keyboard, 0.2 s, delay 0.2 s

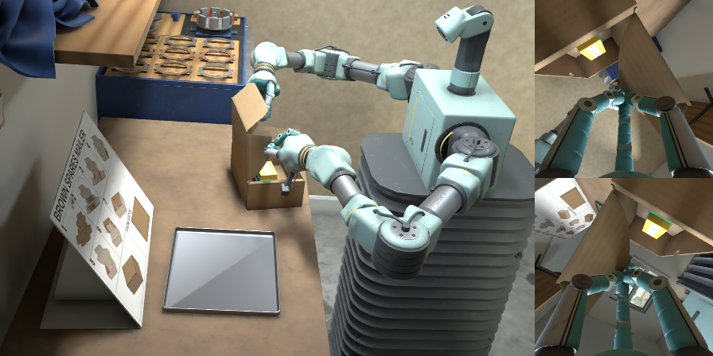R 42 766 1582, -3 31 -95, 100 4 -2, 0, tips 0 -8 143, 5 2 145, -6 2 144. L 83 767 1414, -45 31 84, -89 -4 -46, 1, tips 0 9 144, 7 -4 145, -8 -3 144. Base. Camera 1787, 4 52 85, 100 -8 0

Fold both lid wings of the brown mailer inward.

R> thumb 0 7 -4 index -8 -5 -5 middle 8 -4 -5 L> z19 thumb 0 -17 -13 index -20 11 -21 middle 20 11 -21
